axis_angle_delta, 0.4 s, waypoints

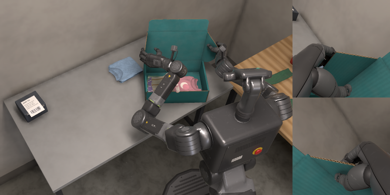R 545 -188 254, 91 27 -31, 28 -96 0, 0, tips 14 40 124, 20 53 125, 5 53 125, -13 52 121, -28 50 109. L 625 122 254, 92 -23 -31, -24 -97 0, 49, tips 15 -20 124, 21 -86 125, 4 -83 125, -12 -84 122, -28 -100 105. Base. Camera -538 682 1560, 54 -26 -80, -39 -92 3

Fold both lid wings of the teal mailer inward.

right position: 0.1 0.0 -0.1; rotation: 0.32 0.92 -0.22 0.1; thumb: 0.3 2.5 -1.2; index: 0.0 -1.7 -0.8; middle: 0.0 -0.4 -0.2; ring: 0.1 -0.3 -0.1; little: 0.0 -0.1 0.0
left position: 0.0 0.0 0.0; gripper: 4.9; thumb: 0.0 0.4 0.0; index: 0.0 0.6 0.0; middle: 0.0 0.3 0.0; ring: 0.0 -0.1 -0.1; little: 0.0 0.0 0.0
base: 0.0 0.0 0.0
